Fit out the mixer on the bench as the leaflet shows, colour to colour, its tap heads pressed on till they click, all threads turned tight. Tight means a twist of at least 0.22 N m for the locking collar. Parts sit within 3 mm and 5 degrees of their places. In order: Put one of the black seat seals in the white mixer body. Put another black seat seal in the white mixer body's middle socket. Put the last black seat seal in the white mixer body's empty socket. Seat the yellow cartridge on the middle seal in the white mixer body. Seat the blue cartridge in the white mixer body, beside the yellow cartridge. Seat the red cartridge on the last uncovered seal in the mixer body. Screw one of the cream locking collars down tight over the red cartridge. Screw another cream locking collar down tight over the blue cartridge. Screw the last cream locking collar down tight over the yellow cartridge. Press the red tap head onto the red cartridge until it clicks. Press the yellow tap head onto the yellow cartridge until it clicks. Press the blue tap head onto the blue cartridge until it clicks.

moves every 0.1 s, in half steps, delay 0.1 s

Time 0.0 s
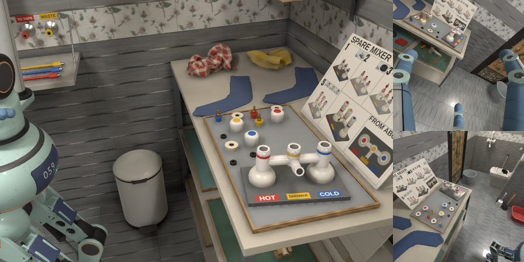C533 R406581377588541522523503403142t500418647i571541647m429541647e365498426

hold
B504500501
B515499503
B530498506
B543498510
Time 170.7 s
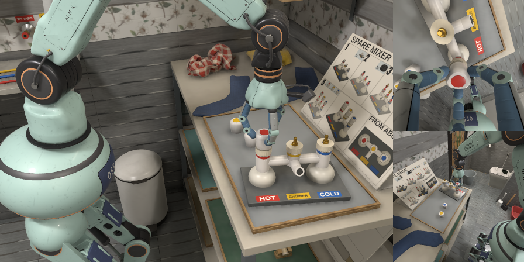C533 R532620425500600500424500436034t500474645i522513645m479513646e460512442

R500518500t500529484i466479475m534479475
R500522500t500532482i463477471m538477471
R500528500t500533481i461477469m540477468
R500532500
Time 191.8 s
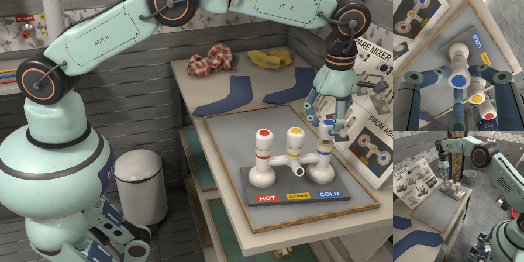C533 R570616426500600500413500451036t500475646i524513646m477513646e485542441

R500518500
R500512500
hold
R500502500
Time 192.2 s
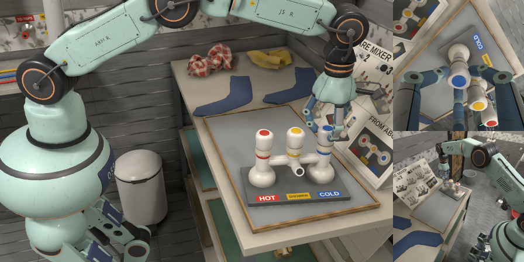C533 R570620426500600500413500451036t500475646i524513646m477513646e485543441

hold
Rt500509497i488494496m512492495
Rt500519492i476487488m524486487
R500504500t500530483i464480474m536479473
R500510500t500534479i460477468m540476467
R500514500
R498518501t500533480i461477469m540477468
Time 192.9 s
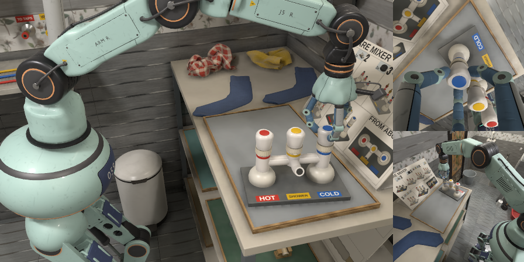C533 R570620426500600500413500451034t500476645i522513645m478512646e485543441

R498524501
R500528500t500532481i461477470
R500530500
R498530501
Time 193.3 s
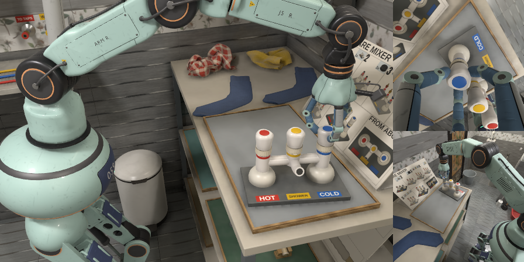C533 R570620426501600500413501451033t500477645i522513645m478512645e486543440

hold
hold
R500518500
R500506500
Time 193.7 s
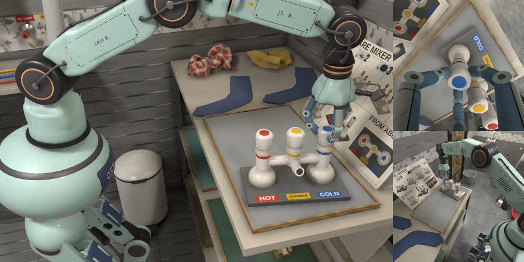C533 R570620426501600500413501451033t500476645i523513645m478512645e485543441

R500502500
R498498501
hold
R500498500
hold
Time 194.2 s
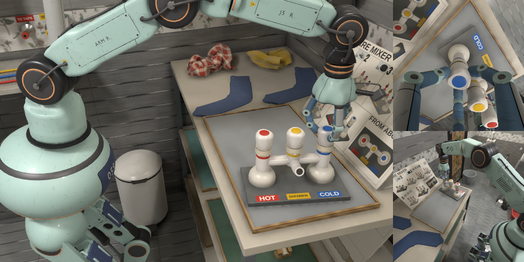C533 R570620426500600500413500451033t500476645i522513645m478512645e485543441

hold
Rt500524488i470483482m531483481
R498498501t500509497i489494496m512493496
Rt500499500i501500500m499500500
Rt500497500i502501500m498501500
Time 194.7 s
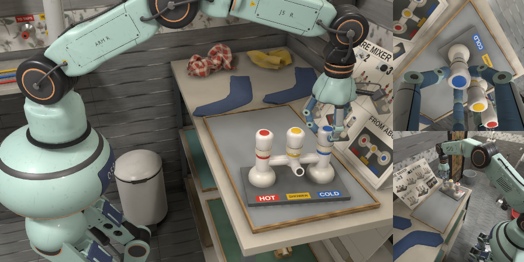C533 R570620426500600500413500451035t500475646i523513646m478512646e485543441

Rt500496500i503502500m496502500
Rt500494500i505503500m494504500
Rt500493500i506504500
Rt500495500i503502500
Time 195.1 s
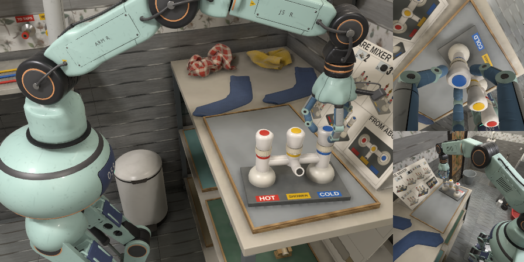C533 R570620426500600500413500451046t500470646i527516646m473515646e485543441

Rt500498501i501501501
hold
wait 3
R500490500
R500476500t500494500i505503500m495503500
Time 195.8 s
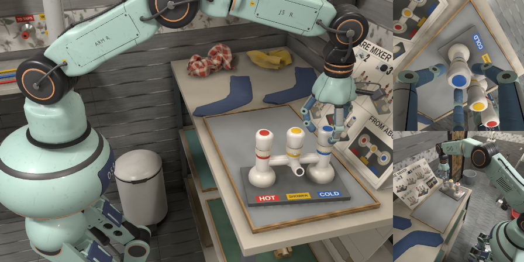C533 R570620426500600500413500451052t500466647i530517647m470517646e485543441

R500454500t500482500i515509500m485509500
R500436500499502498500t500481500i516509500m484509500
R496424500498502486500
R487422502496500473500
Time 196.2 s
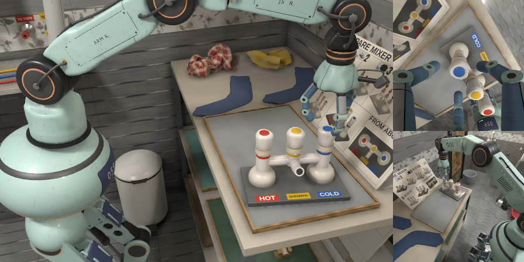C533 R570611426501600500413501451077t500452647i540523647m460523647e484540441

R479424503495500465500
R479432503494500463500
R482444504495500462500
R484456503495500462500
